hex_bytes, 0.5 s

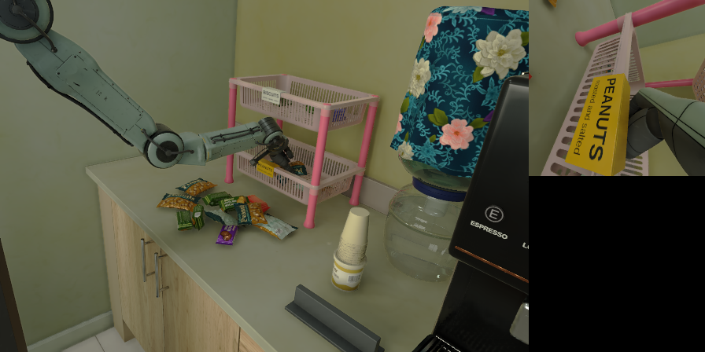R 135 530 1269, 62 76 18, -28 0 96, 2, tips 19 39 149, 22 69 150, 8 53 88, -14 48 78. Base. Camera 632, 3 40 91, 100 -8 0

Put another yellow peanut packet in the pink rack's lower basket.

84281988C7FA8D87F2FFF800800800800800800800800800800800800800800800
